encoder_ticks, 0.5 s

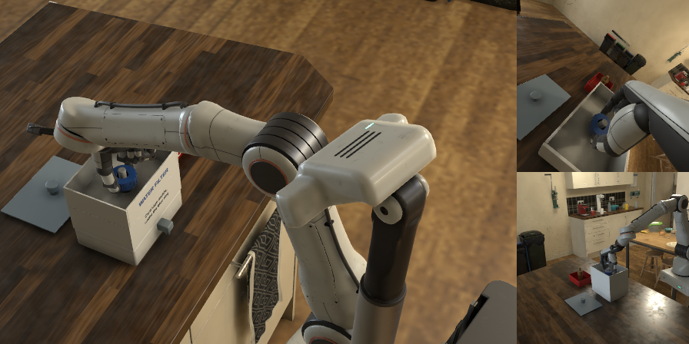R joints -8 14 98 -62 75 73, 645 -39 160, 1 0 -100, 37 -93 0, 30, tips 22 31 176, 21 101 178, 9 64 89, -15 61 79, -31 60 72. Torso joints 528. Base. Camera -265 636 1279, 44 -55 -71, -78 -63 0
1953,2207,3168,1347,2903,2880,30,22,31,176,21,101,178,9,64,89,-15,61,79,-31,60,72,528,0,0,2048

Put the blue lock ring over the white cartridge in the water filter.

1961,2441,2834,1221,3480,3024,16,22,48,174,23,82,174,9,64,89,-15,62,79,-30,59,72,528,0,0,2048
